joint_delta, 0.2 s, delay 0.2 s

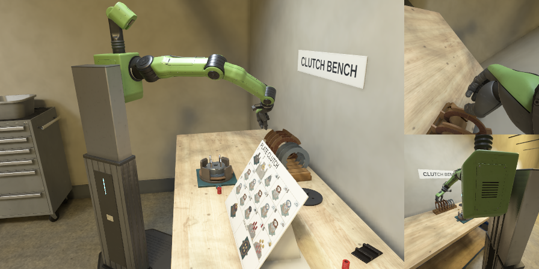R joints -49 97 54 53 57, 382 -646 185, 19 -15 -97, 74 67 4, 13, tips 15 33 124, 24 60 125, 6 60 125, -10 40 66. Torso joints 831. Base. Camera -1039 -1125 646, 81 49 -32, 51 -86 -5

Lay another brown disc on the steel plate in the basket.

R518469535402456499t500500500i500500501m500500500r500500500 B500500500
